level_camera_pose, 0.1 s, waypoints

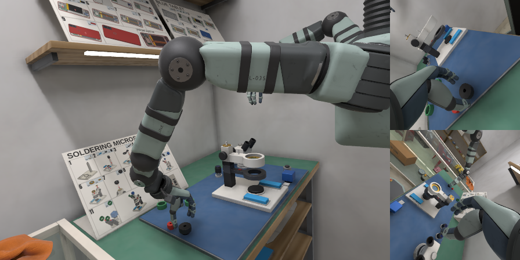R 267 76 974, 1 100 -1, -72 0 -70, 42, tips 13 12 104, 20 67 105, 6 67 105, -8 34 55. L -74 360 582, 0 100 0, -65 0 -76, 50, tips 13 -8 105, 20 -70 105, 5 -70 105, -8 -34 55. Base. Camera 420, -2 18 98, 99 11 0
R567519493501600499428500430042t500500500i500500500m500500500r500500500 L482590395500600500435500424050t500500500i500500500m500500500r500500500 B500500500

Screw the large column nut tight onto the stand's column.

R567519493500600499428500430043m499501500 L482590396501600500434500425050t500499500
